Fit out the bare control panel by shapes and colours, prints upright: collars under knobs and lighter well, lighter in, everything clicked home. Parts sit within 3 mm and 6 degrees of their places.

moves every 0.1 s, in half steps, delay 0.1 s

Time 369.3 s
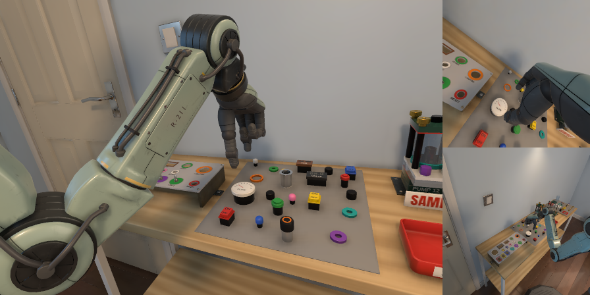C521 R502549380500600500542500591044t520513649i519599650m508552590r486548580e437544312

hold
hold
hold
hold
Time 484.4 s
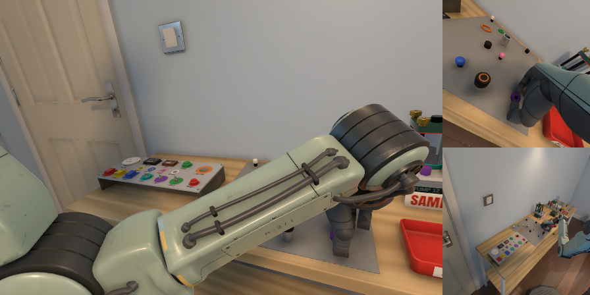C521 R541581340500600500542500591012t522533629i523576631m508552590r487549579e450543299

Rt500501498i500497498m500500498r500500498
Rt501502498m500499496r500500496
Rt500504499
Ri500497499m500500496r500500497
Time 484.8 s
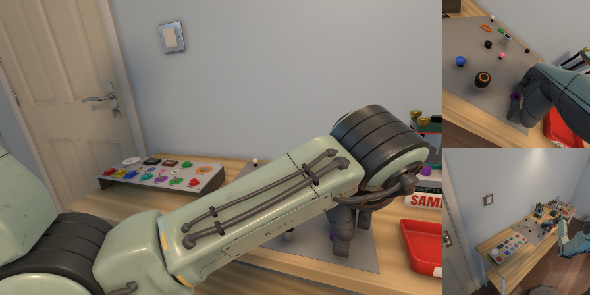C521 R541581340500600500542500591010t523534628i524575630m508552587r487549576e450543299

R500498500m500500496r500500497
R500486500m500500496r500500497
R500468500t500502499i501496499m500500496r500501497
R495442504
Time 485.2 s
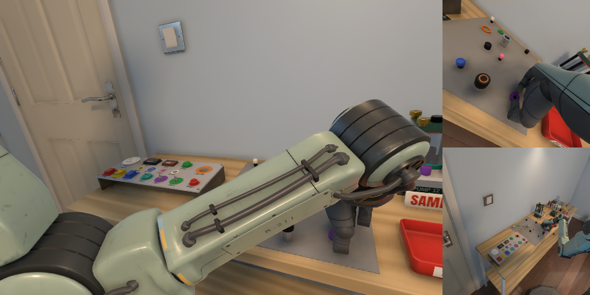C521 R541578340500600500542500591009t522535628i524575630m508552582r487549573e450543299

R485424509t500502499m500501497r500501498
R464424522
R441436536i500496499r500501498
R423458545
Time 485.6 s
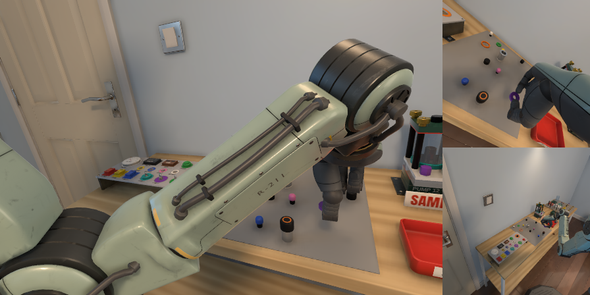C521 R535563343501600500542500591009t523536628i524575630m508553578r487550570e451543300

R415476550
R410490554
R409498553
R410500554
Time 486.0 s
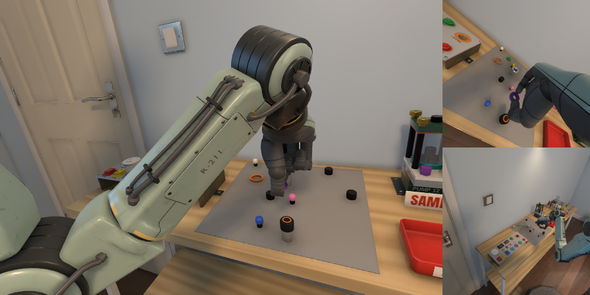C521 R517558355501600499542500591009t523536629i524575631m508553578r487551569e441547303

R411500552
R411502552
R411502552
R411500552
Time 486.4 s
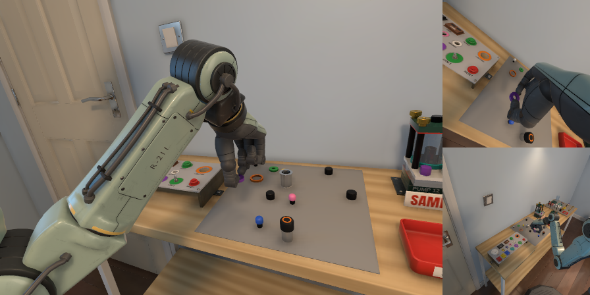C521 R497558366501600499542500591009t523536629i524575631m508553578r487551569e429550303

R411500552
R410500554
R409500553
R411500552
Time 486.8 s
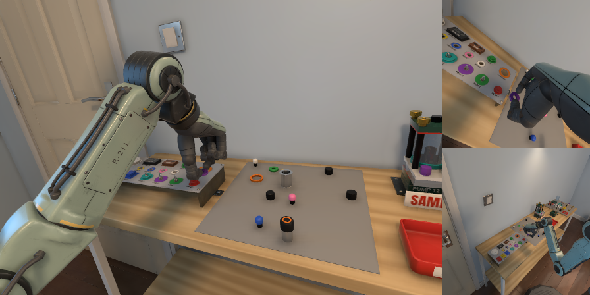C521 R477558378501600499542500591009t523536629i524575631m508553578r487551569e419551302

R412500551
R415500550
R419502548
R431502541
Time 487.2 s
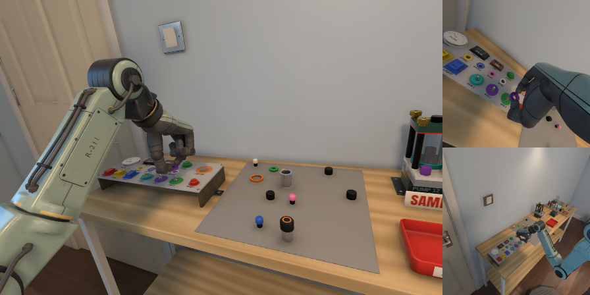C521 R458558390501600499542500591009t523536629i524575631m508553578r487551569e415552301

R446506532
R469516518
R488522507
R497516501
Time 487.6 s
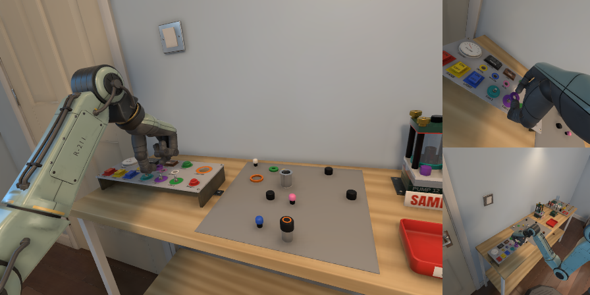C521 R448561396501600499542500591009t523536629i524575631m508553578r487551569e413552301

R500504500502500501500
hold
hold
hold
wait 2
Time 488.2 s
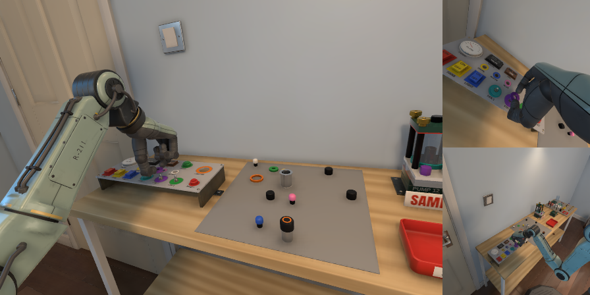C521 R448562396500600500542500591009t523536629i524575631m508553578r487551569e412552300

R503502499
R504504500501500503500
R503506499
R503508499
R500510500
